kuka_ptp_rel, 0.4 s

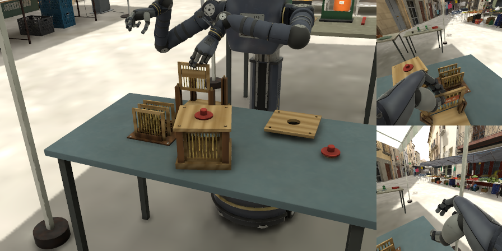R joints 20 54 18 136 32 -91 76, 497 -400 383, 71 19 -68, 56 -75 37, 42, tips 15 18 124, 24 75 125, 7 75 126, -10 40 66, -22 39 60. L joints 87 17 -81 108 49 -80 109, 523 -97 264, 6 -48 -88, -99 -14 1, 2, tips 15 -37 124, 24 -54 126, 6 -55 125, -10 -42 59, -22 -41 53. Torso joints 692. Base. Camera 1951 721 783, -77 -46 -44, -50 87 -5

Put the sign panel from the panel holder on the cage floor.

R: PTP_REL {A1 -0.10, A2 -0.04, A3 0.10, A4 0.03, A5 0.00, A6 0.02, A7 -0.03}
L: PTP_REL {A1 -4.79, A2 0.29, A3 -3.20, A4 0.67, A5 -6.52, A6 2.18, A7 1.74}
L: GRIP(0.0)
